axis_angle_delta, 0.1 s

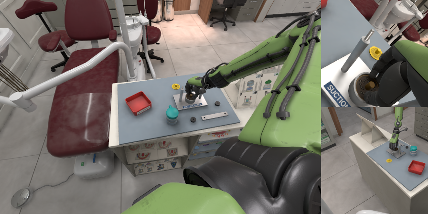R 456 -440 68, 0 0 -100, 100 2 0, 27, tips 15 26 124, 21 68 125, 4 67 125, -13 68 121. Base. Camera 113 -38 645, 50 -30 -81, -52 -86 0

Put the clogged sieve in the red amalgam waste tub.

position: 0.0 0.0 0.0; rotation: 0.31 -0.90 0.31 0.1; gripper: 0.9; thumb: 0.0 1.0 0.0; index: 0.0 -0.7 0.0; middle: 0.0 -0.7 0.1; ring: 0.0 0.0 0.0
base: 0.0 0.0 0.0
